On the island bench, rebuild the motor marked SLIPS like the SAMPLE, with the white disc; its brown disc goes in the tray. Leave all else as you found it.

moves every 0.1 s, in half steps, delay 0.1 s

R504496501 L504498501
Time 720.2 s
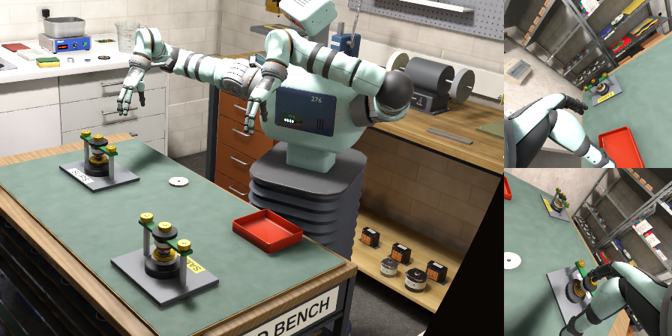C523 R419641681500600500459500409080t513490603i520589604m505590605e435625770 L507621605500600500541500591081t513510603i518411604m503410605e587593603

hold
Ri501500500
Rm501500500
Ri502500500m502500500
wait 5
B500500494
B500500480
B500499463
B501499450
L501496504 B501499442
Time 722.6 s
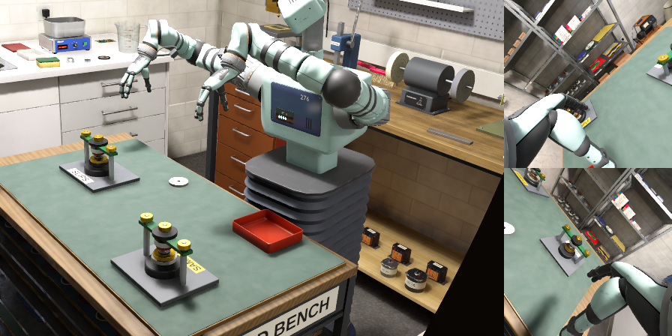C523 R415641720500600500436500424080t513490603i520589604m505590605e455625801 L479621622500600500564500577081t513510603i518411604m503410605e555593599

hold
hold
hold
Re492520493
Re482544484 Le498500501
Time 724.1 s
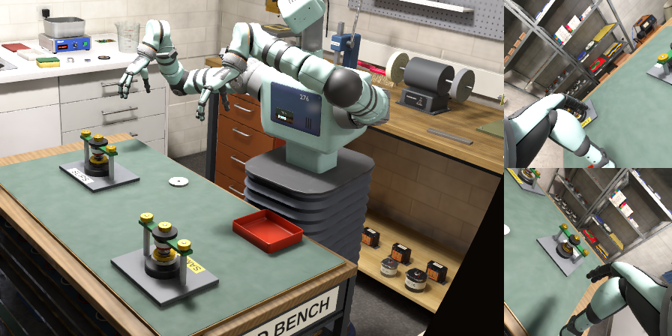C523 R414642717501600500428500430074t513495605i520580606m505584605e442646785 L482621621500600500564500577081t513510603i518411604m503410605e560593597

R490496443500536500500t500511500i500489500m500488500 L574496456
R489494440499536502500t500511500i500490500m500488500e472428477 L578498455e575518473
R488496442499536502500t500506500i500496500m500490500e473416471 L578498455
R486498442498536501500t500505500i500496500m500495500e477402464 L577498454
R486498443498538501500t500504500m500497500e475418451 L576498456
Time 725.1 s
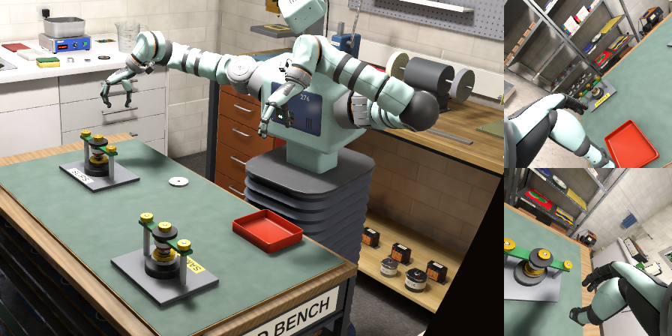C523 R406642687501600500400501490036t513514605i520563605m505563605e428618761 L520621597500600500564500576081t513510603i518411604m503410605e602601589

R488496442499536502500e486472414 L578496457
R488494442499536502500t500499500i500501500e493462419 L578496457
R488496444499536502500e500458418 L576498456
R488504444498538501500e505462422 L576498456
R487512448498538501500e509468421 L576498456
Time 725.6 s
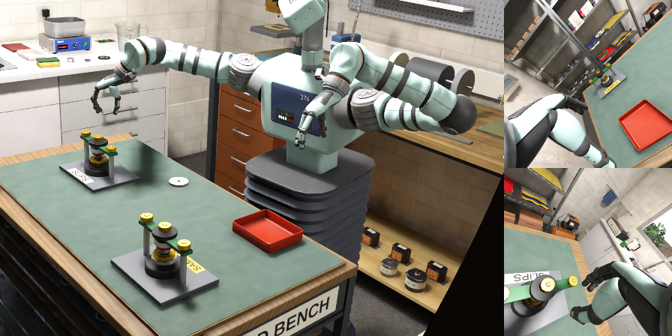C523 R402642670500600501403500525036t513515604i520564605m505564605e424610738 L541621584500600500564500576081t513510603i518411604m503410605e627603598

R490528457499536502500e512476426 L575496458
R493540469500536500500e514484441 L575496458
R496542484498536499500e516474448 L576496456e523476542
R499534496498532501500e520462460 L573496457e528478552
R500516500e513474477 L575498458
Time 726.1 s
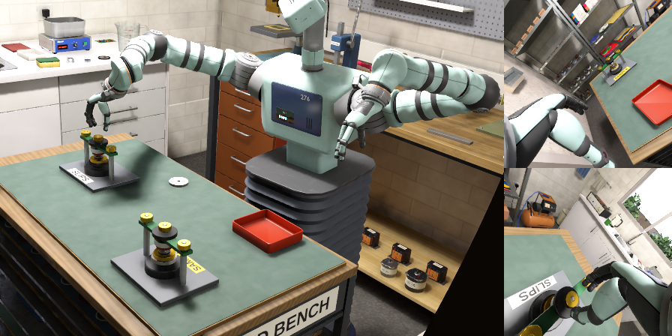C523 R399650660500600501418500558037t513515604i520564605m505564605e428602720 L562621572500600500564500577081t513510603i518411604m503410605e644595617

R499502502500504500500 L570500463
L555496471
L537496480
R501500504 L517498493
hold
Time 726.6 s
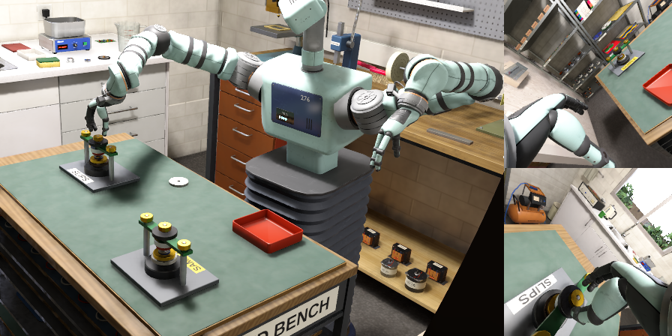C523 R399652659500600500423500564037t513515604i520564605m505564605e430599717 L579621562500600500564500577081t513510603i518411604m503410605e648591628

hold
hold
hold
L501496502
R501494504 L501494504
hold
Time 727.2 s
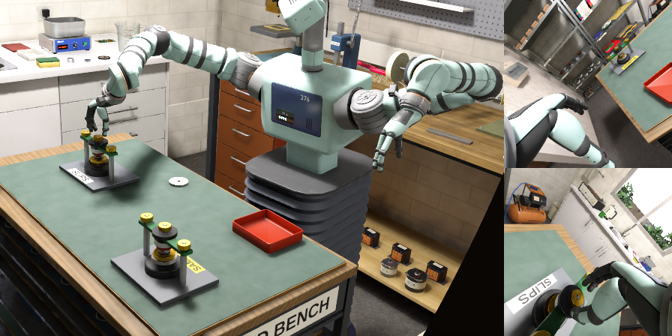C523 R399653659500600500423500564037t513515604i520564605m505564605e430599717 L579621561500600500564500577081t513510603i518411604m503410605e648591628

hold
hold
R499504502
R498510501t500503500i500497500m500497500e501502496
R498516501t500505500i500495500m500495500e500504492
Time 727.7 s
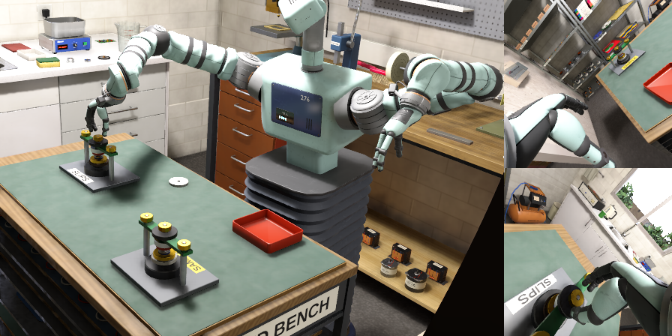C523 R398653659500600500423500564037t513515604i520564605m505564605e429599717 L579621562500600500564500577081t513510603i518411604m503410605e648591628

R499518502498502499500t500502500i500497500m500498500
R499512504t500505499i500498499m500498499 L501496504
Rt500501500i500498500m500498500
Rt500503500i500498500m500498500
Rt500507499i500496500m500496500
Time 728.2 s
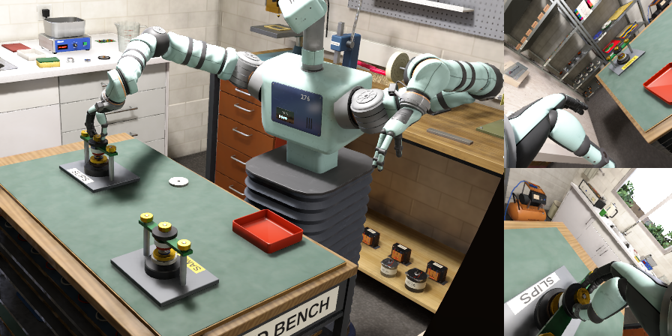C523 R398657659500600500423500564027t513519604i520559605m505559605e429600717 L579620562500600500564500577081t513510603i518411604m503410605e648590628

Rt500503500
Ri500499500m500499500
Rt501506499i500497499m500497499
Rt501513497i499495499m500495498
Rt501514496i499494498m500494498
Rt501514496i499493499m500493498
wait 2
R501496502500486500500i499493498
R501496502500472500500
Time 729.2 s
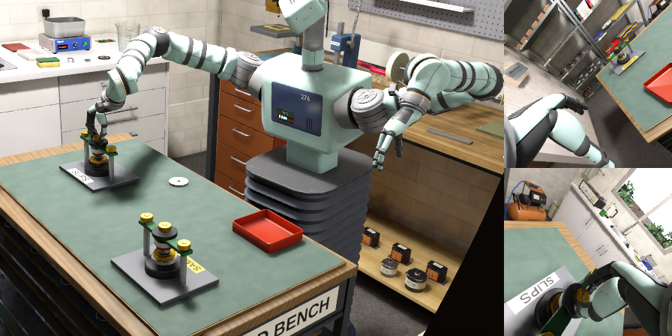C523 R398657659500600500423500564020t512523604i520556605m505556605e429600717 L579620562500600500564500577081t513510603i518411604m503410605e648590628

R501498502500460500500
R501498502500450500500
R501498502500440500500
R501498502498428499500
R501498504498414499500
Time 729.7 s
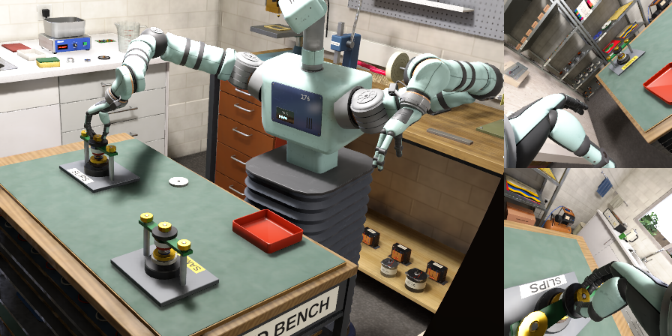C523 R398657659500600500404500528020t513523604i520556605m505556605e426603727 L579620562500600500564500577081t513510603i518411604m503410605e648590628

R499498504500402500500
R499498502500394500500
R501498502500394500500
R501498502501394498500
R499498502499394498500
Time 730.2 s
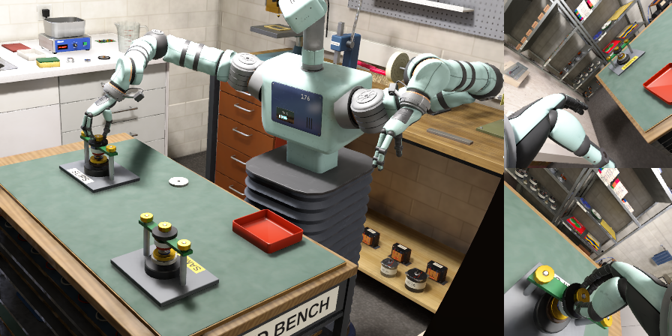C523 R398657660499600501420500440020t513523604i520556605m505556605e425609748 L579620562500600500564500577081t513510603i518411604m503410605e648590628

R499498502499396498500
R499498502498396499500
R499498502498394499500
R500498500501394498500
R500498500501400498500
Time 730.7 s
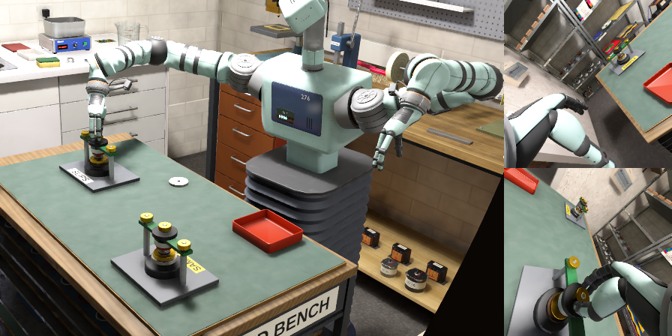C523 R398656660499600500518500402020t514523604i520556605m505556605e424617745 L579620562500600500564500577081t513510603i518411604m503410605e648590628

R500496500499410498500t500510498i499495499m500496499
R500496500501430498500t500503500i500498500m500499500
R502496501502450501500t499499500i500501500m500501500e501512434
R502498501502472501500t499498500m500501500
Rt499498500i500501500m500502500
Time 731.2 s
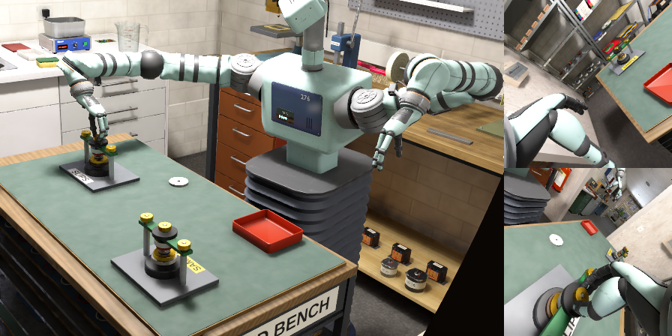C523 R398656660500600499573500432022t515523605i520558606m505557605e423622730 L579621562500600500564500577081t513510603i518411604m503410605e648590628

Rt499498500i500502500m500503500
R503496503500500500500t499495500i500505500m500505500
hold
Rm500503500
Ri500501500
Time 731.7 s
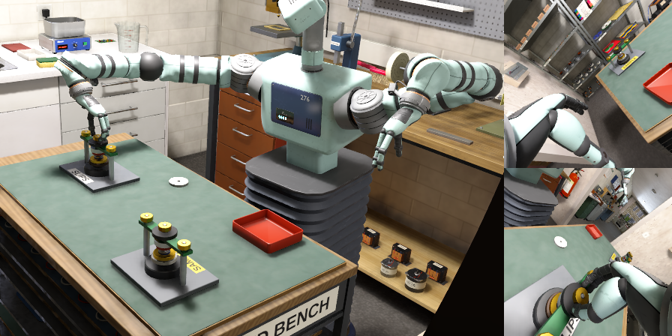C523 R398656659500600500576500435031t513518604i520562605m505562605e423622728 L579620562500600500564500577081t513510603i518411604m503410605e648590628

R501498502500506500500
R501498502500522500500e499518518
R503498503500544500500
R503498505500568500500
R503498505500586500500
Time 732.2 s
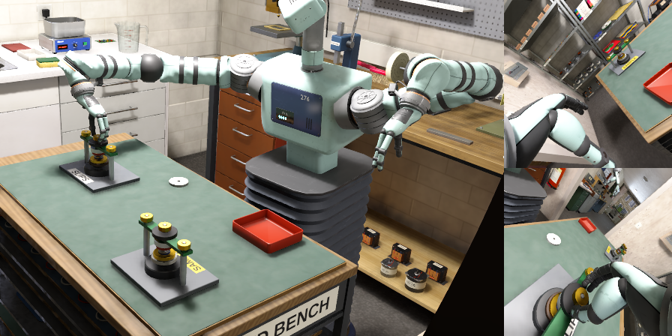C523 R398656659500600500563500422034t513516604i520563605m505563605e423624733 L579620562500600500564500577081t513510603i518411604m503410605e648590628

R501496504498600499500
R501496502498608499500
R504498501498608499500
R506498500500608500500
R504498501500608500500
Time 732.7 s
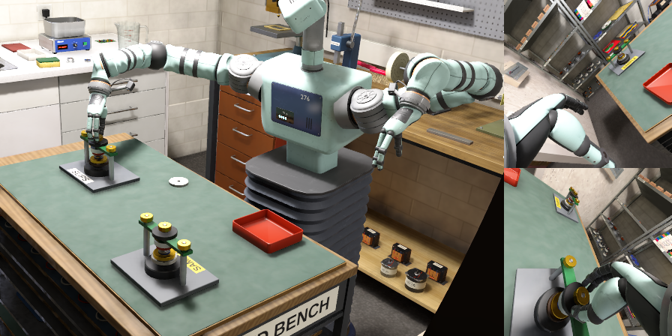C523 R398657660500600501475501403034t513516604i520563605m505563605e425617752 L579620562500600500564500577081t513510603i518411604m503410605e648590628

R502496501498610501500
R500496500499610502500
R500496500499610502500
R500496500500610500500
R502496501502608501500t500501500i500499500
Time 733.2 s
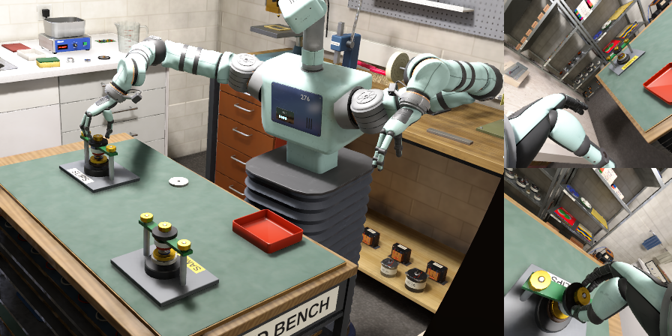C523 R398657660501600499404500473034t513516604i520563605m505563605e424613742 L579620562500600500564500577081t513510603i518411604m503410605e648590628

R501496502504600501500t500506499i500497499m500497499
R499496502502588501500t500503500i500496500m500497500
R501496502502568501500t499504500i500495500m500495500e519460431
R501496502502542501500t499503500e523448453 Le499504496
R501494502500502500500i500495500m500495500
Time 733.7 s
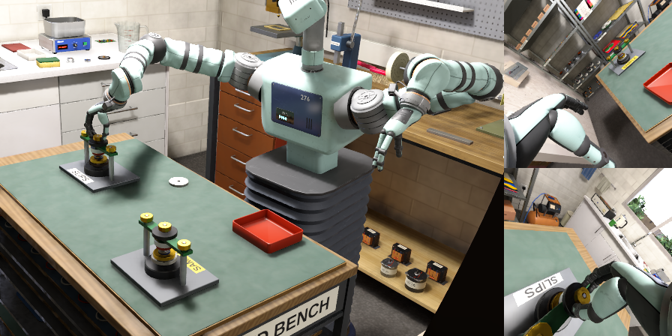C523 R398657659500600500417500556027t513520604i520559605m505560605e427605721 L579621562500600500564500577081t513510603i518411604m503410605e648590628

R501494504500462500500t500501500i500499500m500499500e494498525
R503498505500432500500t501505499i499496499m500497499
R503498503500414500500t501511497i499494498m500495498
R501498504500400500500t501512497i499493498m500494498
R501498504498394499500t500512497i499492498m500492498
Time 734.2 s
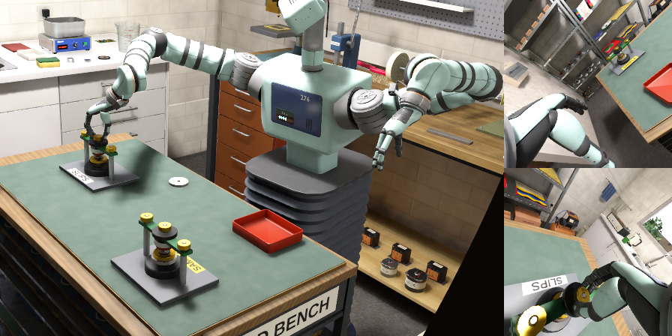C523 R399657660500600500402500520021t513524604i520558605m505558605e426603730 L579620562500600500564500577081t513510603i518411604m503410605e648591628

R501496504498392499500
R501496504501390498500i499492498
R501498502501390498500
R501498502498392499500
R499496502498392499500
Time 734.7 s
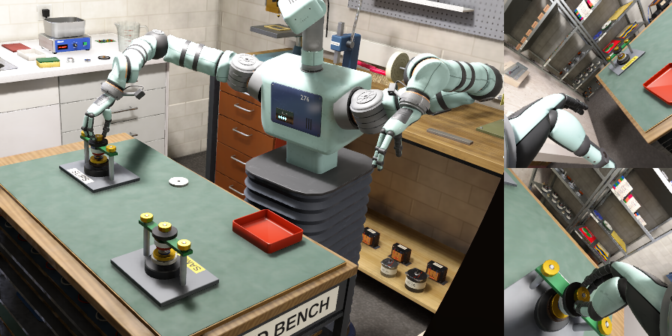C523 R398657660500600501433501426020t513524604i520557605m505557605e426609750 L579620562500600500564500577081t513510603i518411604m503410605e648591628

R499496502499392498500
R499496502499392498500
R499498502499392498500
R501498502498398499500
R501496502498412499500t500508498i499495499m500495498
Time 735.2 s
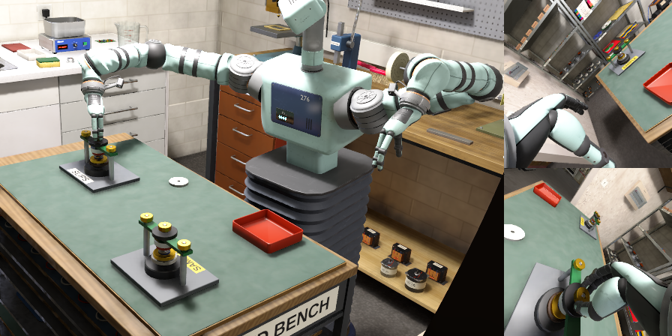C523 R398656660500600501529500404020t513524604i520556605m506557605e424618745 L579620562500600500564500577081t513510603i518411604m503410605e648591628

R502496501500432500500t500502500i500499500m500499500
R502496501501454502500t500499500i500501500m500501500e503520436
R501496502501476502500t500499500i500502500m500502500
Rt500499500i500502500m500502500
Rt500498500i500503500m500503500
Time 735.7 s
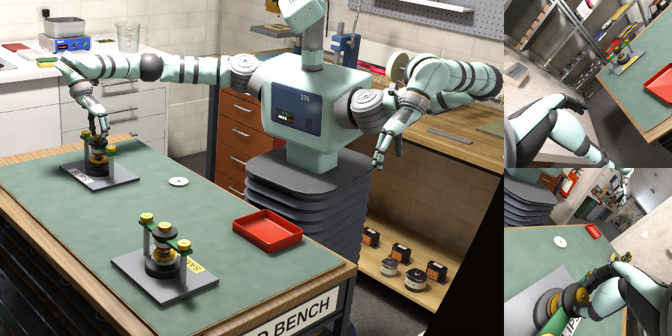C523 R398656660500600499576500435023t513522604i520558605m506558606e424623728 L579620562500600500564500577081t513510603i518411604m503410605e648590628

R501498502t500494500i500504500m500505500
Rm500504500
hold
hold
R503498503500520500500
